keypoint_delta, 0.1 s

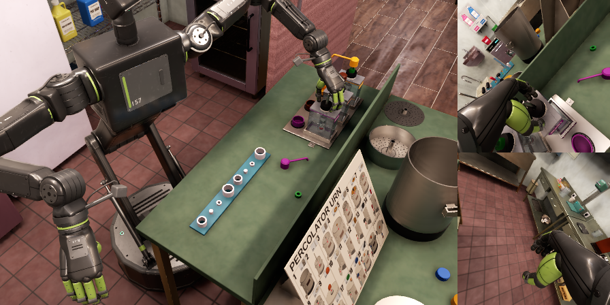R -280 801 385, 0 100 -1, 30 -1 -95, 50, tips 15 14 124, 21 79 125, 4 80 125, -12 80 122, -27 82 109. L 341 913 1101, 0 100 0, -63 1 78, 50, tips 15 -14 124, 24 -79 125, 6 -79 125, -10 -41 62, -22 -40 56. Base. Camera 1066, -1 73 69, 100 1 0

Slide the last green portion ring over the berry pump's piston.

R500500500499500504502500496t500501500i500500500m500500500r500501500l500500500 L500488499503500496497501503t500499500i500500500m500500500r500500502l500499501 B500500500
